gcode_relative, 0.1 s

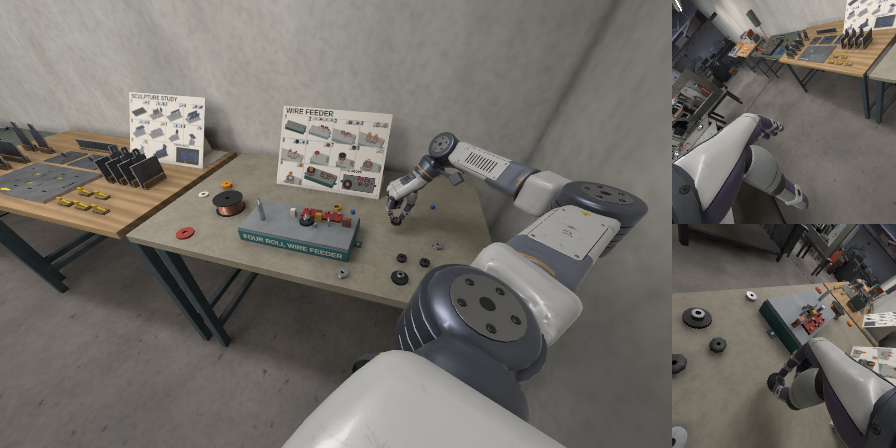R 282 -644 63, 0 0 -100, 73 68 0, 4, tips 14 34 124, 15 61 125, 7 44 68, -10 40 60, -21 39 54. L 514 366 575, 0 0 -100, -100 0 0, 96, tips 15 12 123, 21 -106 124, 4 -106 125, -13 -107 122, -28 -104 102. Base. Head -55 40. Camera 99 -70 509, 45 -63 -64, -81 -58 0

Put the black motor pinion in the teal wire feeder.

T1 G91 G1 X17.8 Y18.2 Z11.3 A0.0 B0.0 C2.7 S0.0
T1 M100 (middle) 0.1 0.1 -1.8
T1 M100 (ring) 0.1 0.9 -1.6
T1 M100 (little) -0.3 1.0 -1.2
